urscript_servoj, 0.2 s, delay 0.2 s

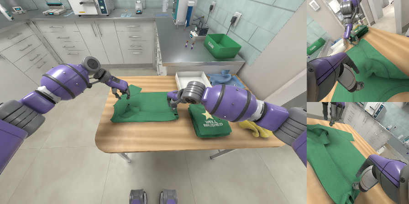R joints 79 45 -76 108 39 -61 46, 501 -102 839, -6 -2 -100, 92 38 -6, 8, tips 15 30 124, 16 63 126, 7 44 74, -10 40 66. L joints 80 39 -56 72 96 -76 -67, 543 171 872, -1 0 -100, -3 100 0, 17, tips 15 -24 124, 15 -69 125, 7 -44 74, -10 -40 66. Torso joints 442. Base. Head 0 52. Camera 157 0 1320, 62 0 -78, 0 -100 0
servoj([1.3768, 0.7787, -1.3261, 1.8906, 0.6873, -1.0677, 0.8014]) # right
rq_move(234) # right
set_thumb([0.015, 0.030, 0.124]) # right
set_index([0.016, 0.063, 0.126]) # right
set_middle([0.007, 0.044, 0.074]) # right
set_ring([-0.010, 0.040, 0.066]) # right
servoj([1.4014, 0.6858, -0.9800, 1.2554, 1.6753, -1.3208, -1.1776]) # left
rq_move(210) # left
set_thumb([0.015, -0.024, 0.124]) # left
set_index([0.015, -0.069, 0.125]) # left
set_middle([0.007, -0.044, 0.074]) # left
set_ring([-0.010, -0.040, 0.066]) # left
set_torso([0.442])
set_base([0.000, 0.000, 0.0000])
set_head([-0.0017, 0.9019])

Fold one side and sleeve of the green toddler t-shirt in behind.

servoj([1.4119, 0.8142, -1.3459, 1.8938, 0.8274, -0.9464, 0.5490]) # right
rq_move(249) # right
set_thumb([0.015, 0.033, 0.124]) # right
set_index([0.016, 0.059, 0.125]) # right
servoj([1.3911, 0.6725, -0.9852, 1.2562, 1.6639, -1.3039, -1.1712]) # left
set_thumb([0.015, -0.025, 0.124]) # left
set_index([0.015, -0.068, 0.125]) # left
